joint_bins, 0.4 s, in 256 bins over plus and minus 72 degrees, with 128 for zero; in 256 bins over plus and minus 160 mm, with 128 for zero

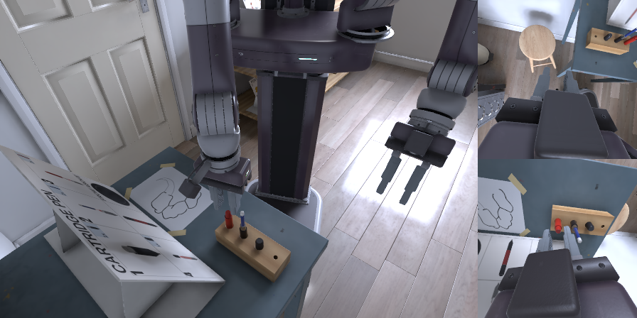R joints -20 42 39 65 0 34 -154, 483 -36 113, 0 0 -100, 10 100 0, 26. L joints 32 15 58 101 -62 -36 9, 417 272 162, 58 -26 -77, -40 -92 0, 30. Torso joints 792. Base. Camera 831 119 584, -70 -25 -67, -29 96 -5

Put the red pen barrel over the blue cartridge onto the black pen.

128 137 127 122 128 126 128 71 128 128 128 128 128 128 128 82 128 128 128 128
